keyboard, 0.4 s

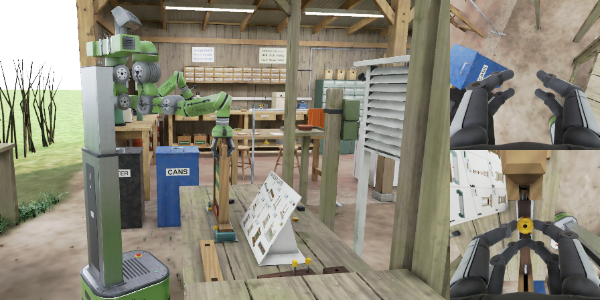R -11 323 1620, -1 100 0, -99 -1 -15, 20, tips 19 -17 146, 18 19 146, -18 6 146, -18 -4 146. L -229 156 2643, 37 82 44, 48 23 -85, 37, tips 18 27 147, 18 -26 146, -18 -26 146, -18 26 146. Base. Camera 1364, 0 18 98, 100 -1 0

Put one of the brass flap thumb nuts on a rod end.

R> a4 f6 s1 q13 x15 L> x1
